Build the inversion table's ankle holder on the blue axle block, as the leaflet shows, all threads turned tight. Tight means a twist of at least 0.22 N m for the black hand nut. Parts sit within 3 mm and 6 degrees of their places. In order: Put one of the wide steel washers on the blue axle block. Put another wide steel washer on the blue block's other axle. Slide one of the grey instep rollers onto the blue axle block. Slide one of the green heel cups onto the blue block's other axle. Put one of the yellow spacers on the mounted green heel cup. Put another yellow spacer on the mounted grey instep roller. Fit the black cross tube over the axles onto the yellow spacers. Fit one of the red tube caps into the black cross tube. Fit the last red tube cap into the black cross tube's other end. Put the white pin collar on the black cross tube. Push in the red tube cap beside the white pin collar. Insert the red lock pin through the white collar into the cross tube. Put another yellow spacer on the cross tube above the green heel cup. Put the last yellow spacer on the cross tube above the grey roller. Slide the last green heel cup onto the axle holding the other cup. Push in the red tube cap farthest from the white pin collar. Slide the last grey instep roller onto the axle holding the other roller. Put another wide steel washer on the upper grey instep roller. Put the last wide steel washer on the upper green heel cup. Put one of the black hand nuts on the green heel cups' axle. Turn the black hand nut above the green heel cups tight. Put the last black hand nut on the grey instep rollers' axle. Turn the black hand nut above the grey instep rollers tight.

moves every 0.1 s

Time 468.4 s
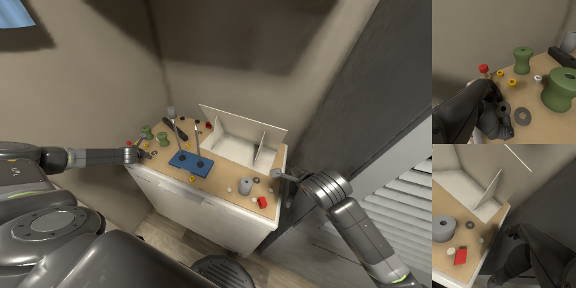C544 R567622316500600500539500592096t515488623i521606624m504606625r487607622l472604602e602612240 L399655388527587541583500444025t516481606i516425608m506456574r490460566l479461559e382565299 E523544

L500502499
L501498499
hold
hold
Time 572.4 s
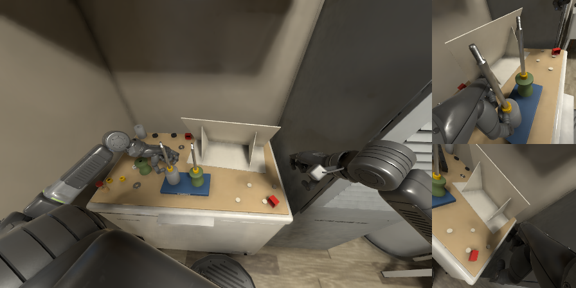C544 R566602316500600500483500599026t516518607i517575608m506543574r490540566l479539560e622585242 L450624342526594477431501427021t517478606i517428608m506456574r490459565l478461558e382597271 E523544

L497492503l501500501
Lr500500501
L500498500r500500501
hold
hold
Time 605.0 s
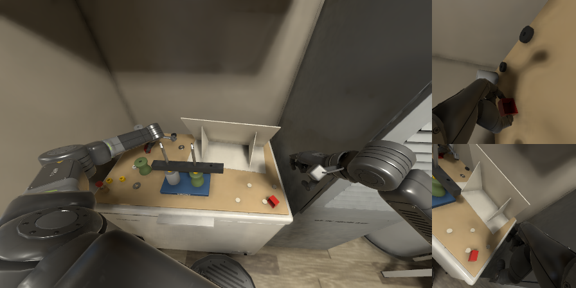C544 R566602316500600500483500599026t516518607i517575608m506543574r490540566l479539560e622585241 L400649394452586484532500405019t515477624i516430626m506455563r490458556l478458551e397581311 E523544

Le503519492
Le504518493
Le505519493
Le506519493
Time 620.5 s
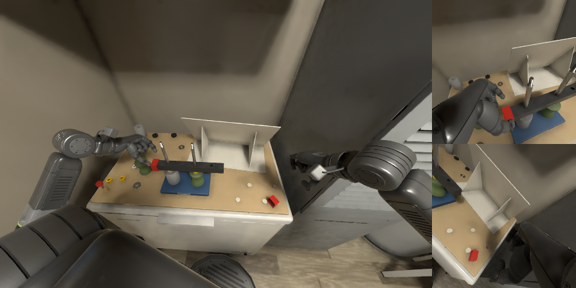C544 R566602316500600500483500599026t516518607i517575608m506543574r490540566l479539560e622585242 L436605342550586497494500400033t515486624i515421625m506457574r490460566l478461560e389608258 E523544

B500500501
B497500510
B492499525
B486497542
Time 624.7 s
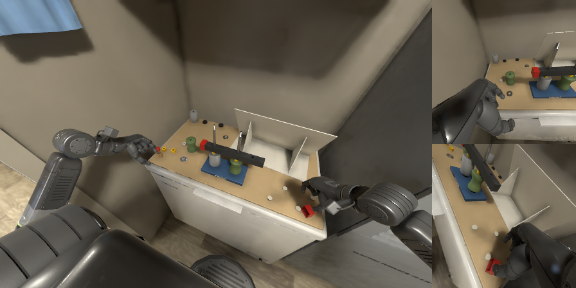C544 R585628309500600500484500599035t515512625i515580625m506543574r490540566l479539560e627589217 L436605342550586497494500400033t515486624i515421625m506457574r490460566l478461560e389608258 E523544

R521528493t500501500l500501500
R517523494t500501500i500501500l500500501
R514519495
R508511497
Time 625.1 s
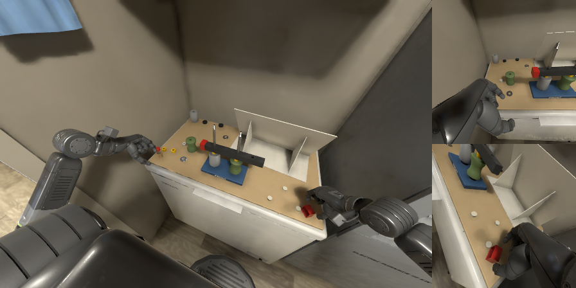C544 R592639307500600500484500599032t515513625i515579625m506543574r490540566l479539560e627588211 L436605342550586497494500400033t515486624i515421625m506457574r490460566l478461560e388608258 E523544

hold
hold
Rl500500499
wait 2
R501500501
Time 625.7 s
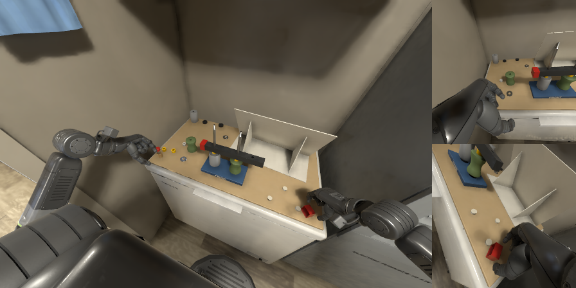C544 R593640306500600500484500599032t515514625i515579625m506543574r490540566l478539559e627588210 L436605342550586497494500400033t515486624i515421625m506457574r490460566l478461560e389608258 E523544

R501500502
hold
hold
hold
R499509503
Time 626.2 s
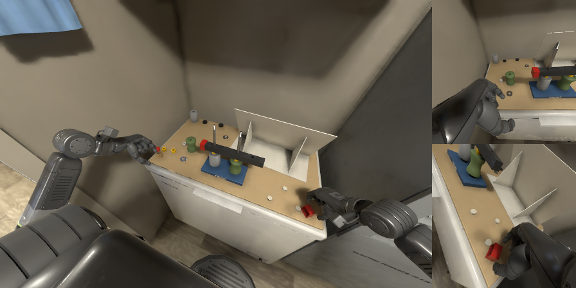C544 R593640307500600500484500599032t515514625i515579625m506543574r490540566l478539559e627589210 L436605342550586497494500400033t515486624i515421625m506457574r490460566l478461560e389608258 E523544

R498518505
R498522504
R500519502
R500512500
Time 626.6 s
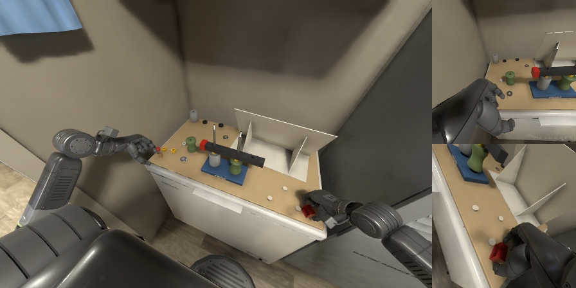C544 R593647308500600500484500599032t515514625i515579625m506543574r490540566l478539559e625592211 L436605342550586497494500400033t515486624i515421625m506457574r490460566l478461560e389608258 E523544

hold
hold
hold
Rt500506500i500495500
Rt500511500i500489500
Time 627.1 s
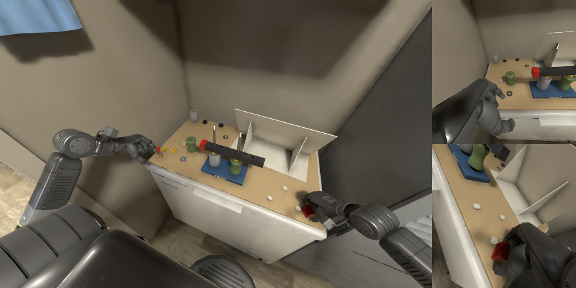C544 R592649308500600500484500599030t515515625i515578625m506543574r490540566l478539559e625593211 L436605342550586497494500400033t515486624i515421625m506457574r490460566l478461560e389608258 E523544

Rt500502500i500499500
Rt500506499i500494499m500500499r500500499
Ri500496500m500500501r500500501
Ri500496500r500500501
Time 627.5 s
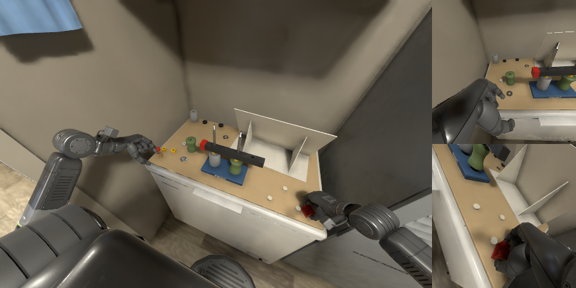C544 R592649308500600500484500599020t515522624i515571625m506543573r490540565l478539559e625593211 L436605342550586497494500400033t515486624i515421625m506457574r490460566l478461560e389608258 E523544

Rt500501500i500499500
Rt500506499i501494499m500500498r500500498l501500499
Rt500512497i501488497m500500497r500500497l501500497
Rt501513497i502487497m500500497r500500497
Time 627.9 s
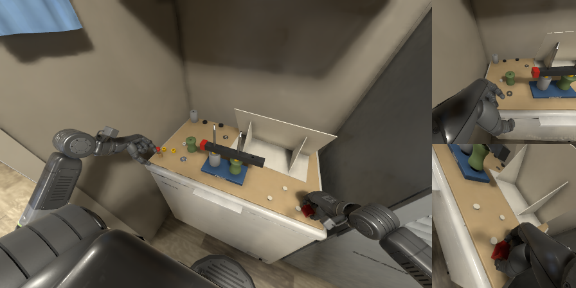C544 R593649308500600500484500599018t515523624i515570625m506543573r490540565l479539558e625593211 L436605342550586497494500400033t515486624i515421625m506457574r490460566l478461560e389608258 E523544

Rt501514497i501486497m500500497r500500497l501500497
Rm500500497r500500497
Rm500500497r500500497l500501498
Rm500500497r500500497l500500498
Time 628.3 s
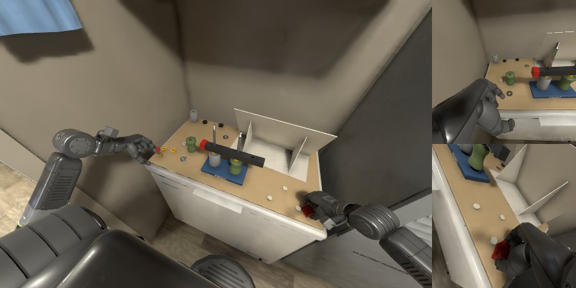C544 R593649308500600500484500599018t515524624i515570625m506543569r490540561l479539555e625593211 L436605342550586497494500400033t515486624i515421625m506457574r490460566l478461560e389608258 E523544

hold
R501496501m500500497r500501497l500501498
R500490501
R496482505500503500500
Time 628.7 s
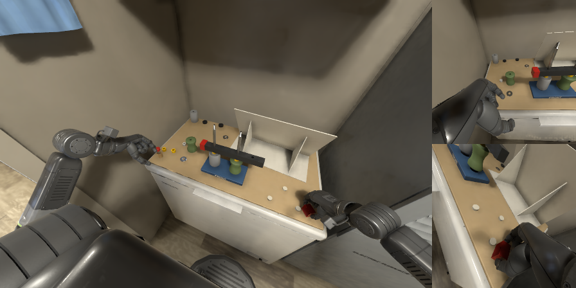C544 R592647308500600500484500599018t515524624i515569625m506543565r490541558l479540552e625592211 L436605342550586497494500400033t515486624i515421625m506457574r490460566l478461560e389608258 E523544

R487476512500506500500m500501498r499501499l500501499
R477473521500510500500
R469474529500513500500e487515542
R464475534500515500500m500501499r500501499l500501499
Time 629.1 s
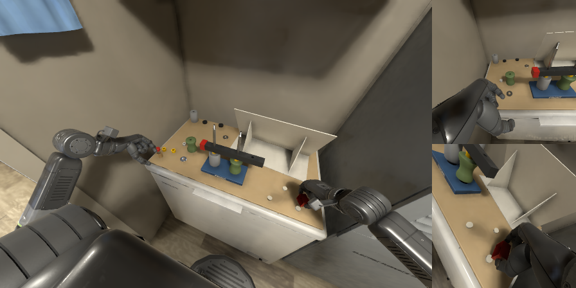C544 R584637316500600500497500600018t515524624i515569625m506544564r490542557l478541552e622596223 L436605342550586497494500400033t515486624i515421625m506457574r490460566l478461560e388608258 E523544

R462475535500516500500
R462475534500516500500
R463475533500516500500
R465476532500516500500
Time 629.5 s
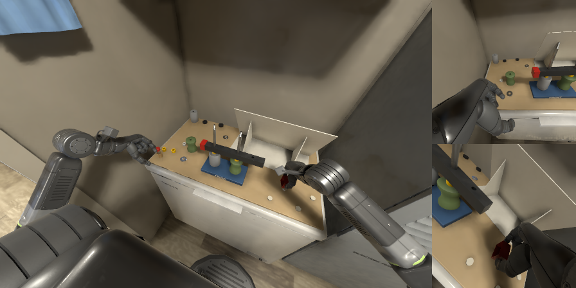C544 R568626330500600500520500598019t515524624i515569625m506545563r490542556l478542551e610601246 L436605342550586497494500400033t515486624i515421625m506457574r490460566l478461560e389608258 E523544

R466477531500515500500
R472481525500512499500
R480485518500509499500
R489491511500505500500
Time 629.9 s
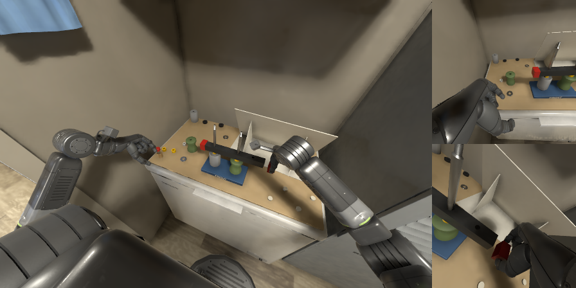C544 R556618341500600500538500592019t515524624i515569625m506545563r490542556l478542551e597600263 L436606342550586497494500400033t515486624i515421625m506457574r490460566l478461560e389608258 E523544

R496496504
hold
hold
hold
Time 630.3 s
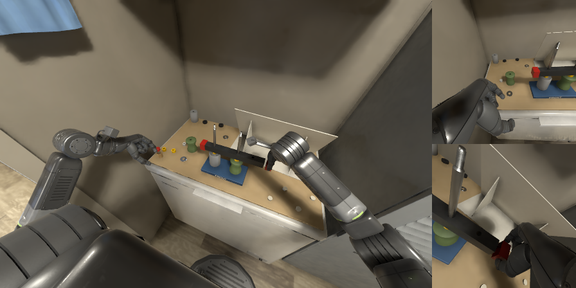C544 R554617342500600500539500592019t515524624i515569625m506545563r490542556l478542551e595599265 L436605342550586497494500400033t515486624i515421625m506457574r490460566l478461560e389608258 E523544

hold
hold
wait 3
R499500500501500501500
R497500500502499501500
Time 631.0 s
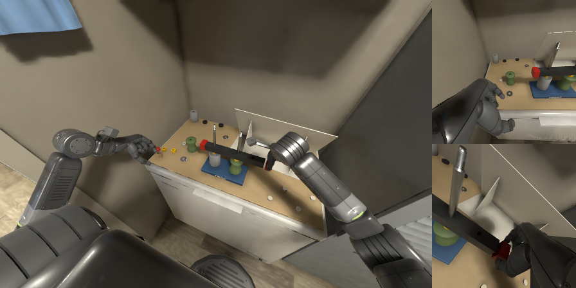C544 R554617342500600500539500592019t515524624i515569625m506545563r490542556l478542551e595599265 L436605342550586497494500400033t515486624i515421625m506457574r490460566l478461560e389608258 E523544

R496499501
R496499502500500501500e499497504
R495499502
R495499502
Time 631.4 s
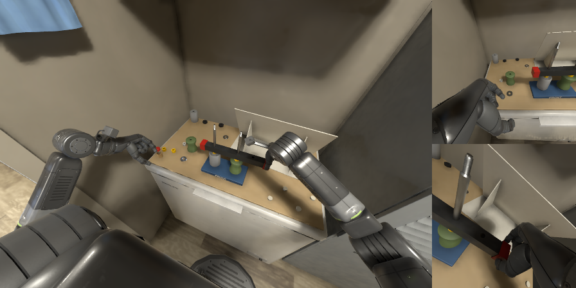C544 R552617343498600501539499592019t515524624i515569625m506545563r490542556l478542551e594599266 L436605342550586497494500400033t515486624i515421625m506457574r490460566l478461560e389608258 E523544

R496499502
R496500502
R495499502
R495499502
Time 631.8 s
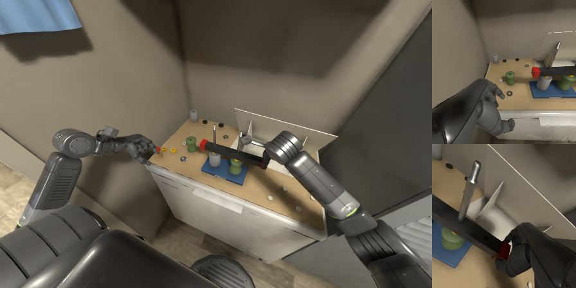C544 R550617344498600501539499592019t515524624i515569625m506545563r490542556l478542551e592599267 L436605342550586497494500400033t515486624i515421625m506457574r490460566l478461560e389608258 E523544

R496499502
R496499501
R497499501
R498499500
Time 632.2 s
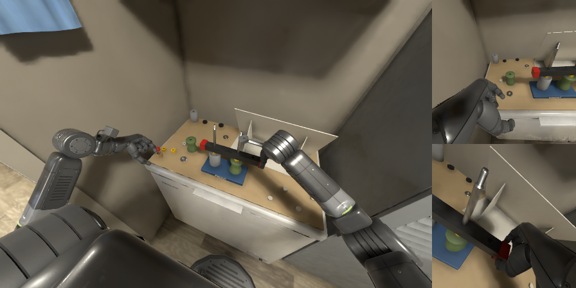C544 R548617345498600501539499592019t515524624i515569625m506545563r490542556l478542551e591599269 L436605342550586497494500400033t515486624i515421625m506457574r490460566l478461560e389608258 E523544

R499499500
R499499500
R499499501
R498499501
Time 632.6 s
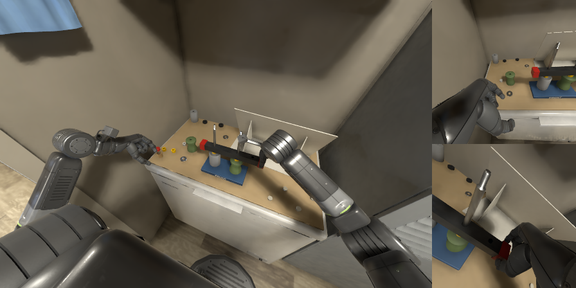C544 R547617345499600501539499592019t515524624i514569625m506545563r490542556l478542551e590599269 L436605342550586497494500400033t515486624i515421625m506457574r490460566l478461560e389608258 E523544

hold
R501499499
hold
hold
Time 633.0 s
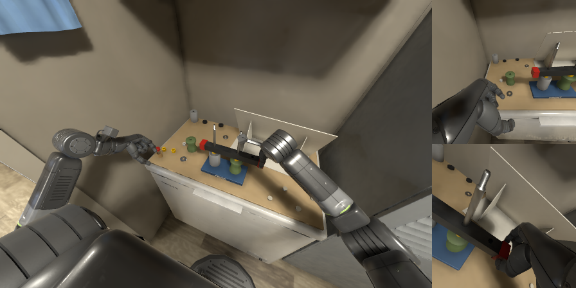C544 R547617345498600501539499592019t515524624i514570625m506545563r490542556l478542551e590599269 L436605342550586497494500400033t515486624i515421625m506457574r490460566l478461560e389608258 E523544

hold
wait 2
Rt501513497i503486496r500501499
Lt500503501i500495501
Lt500511501i500487501
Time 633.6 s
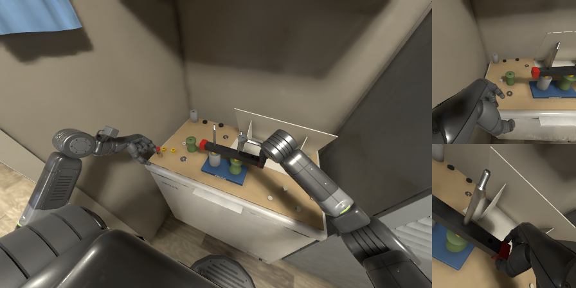C544 R547617345498600501539499592019t515524624i515569625m506545563r490543556l478542551e590599269 L436605342550586497494500400036t515488625i514417626m506457574r490460566l478461560e389608258 E523544

Lt500520500i500479499
Lt501521498i501480497
Lt501515497
hold
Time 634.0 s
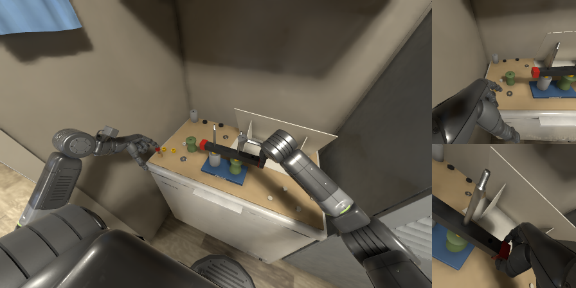C544 R547617345498600501539499592019t515524624i515569625m506545563r490543555l478542551e590599269 L436605342550586497494500400069t515510623i515395624m506457574r490460566l478461560e389608258 E523544

Lt500503499
hold
hold
Rt501509499i501491498 L500504508500503502500t500490502i500511502
Rt500502500i500498500 L499510518500506504500t500485502i500516501
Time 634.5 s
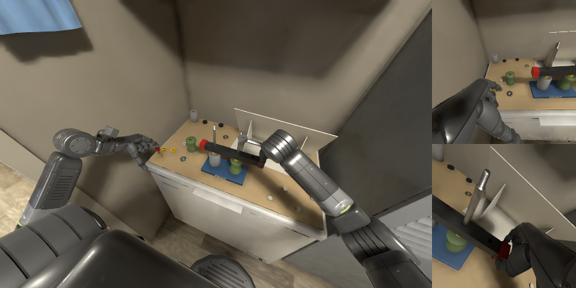C544 R547617345498600501539499592019t515523624i515569625m506545563r490543555l478542551e590599269 L436606343550587496492500400068t515510623i515397624m506457574r490460566l478461560e388607259 E523544

Rt500499500i500501500 L497516530501510506500t500485499i500517495
R502499500t500499500i500501500 L496520538502513508500t500488493i500513487
R510496496t500498500i500502500 L496523542502514509500t500489487i501512484
R521493492500499500500t500498500i500502500 L497525544503515509500t501490485i501510489
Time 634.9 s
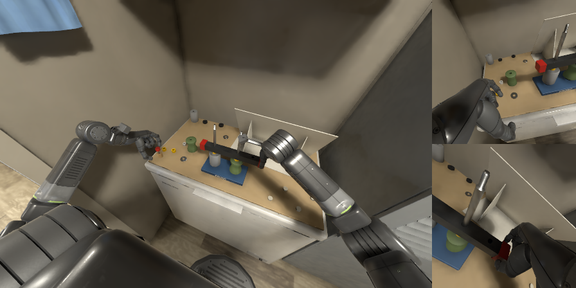C544 R548617344498600501539499592022t514521624i515572625m506545563r490543555l478542551e591599268 L434615357539591489475499403038t515491618i516420613m506457574r490460566l478461560e385601271 E523544

R535497486500495500500t500493500i500507500m500499503r500499502l500499501 L499525544504516509500t501490489i501509495
R545503484500490500500m500499507r500498506l501497503 L501524543505516509500t500494494i500502499
R548510483500486500500t501495500i500505500m500498507r500499504l501498506 L505524542505515509500i500503500
R545513485500485500500m500500506r500497504l501498505 L510525542506515509500t500496499
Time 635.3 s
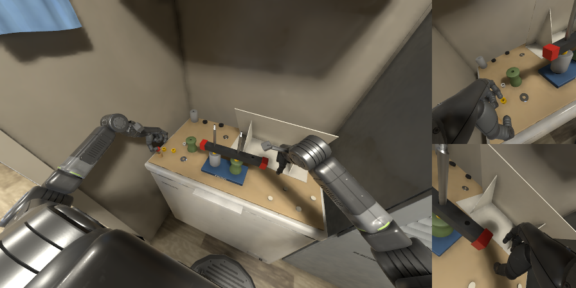C544 R562617339499600501530499595030t514515624i515578625m506544568r490541559l478540553e605599256 L433625373526596486456499410025t516482607i516427608m506457574r490460566l478461560e388594289 E523544

R535512488500488500500m500500505r500499505l500500502 L516526541506515508500t500498499i500503499l500500499
R524507492500492500500l500500502 L521527539507516507500i500501500
R512503496500495500500r500501503l500500502 L525526538507516507500i500501499
Rr500500502 L526525537507516507500t501497500i501504499m500500498r500500498l501499499
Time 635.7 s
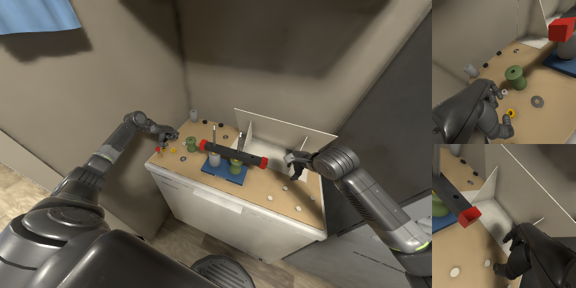C544 R575622335499600501513499599032t515514624i515579625m506543574r490540565l478539558e612598246 L439638393511599490435500424022t516480606i517429608m506457574r490460566l478461559e402597306 E523544

Rl500500502 L526523535507515507500t501499501i500499500m500500501r499500500l501500500
L525521532508514506500t501499501m500500501r500500501
L520515524506510504500m500500501r500500501l500500501
L514510515504507503500
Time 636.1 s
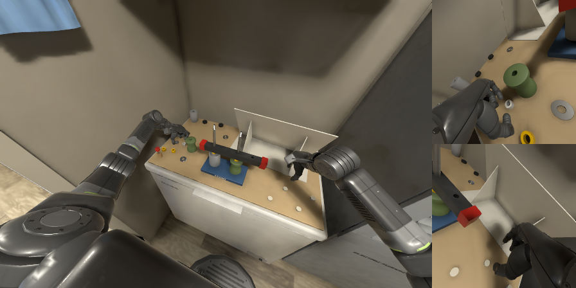C544 R575622335499600501513499599032t515514624i515579625m506543574r490540566l478539559e612598246 L447647405502600497422500437020t517478607i517429607m506457575r490460566l479461559e419596318 E523544

L507505507503504502500
hold
hold
hold
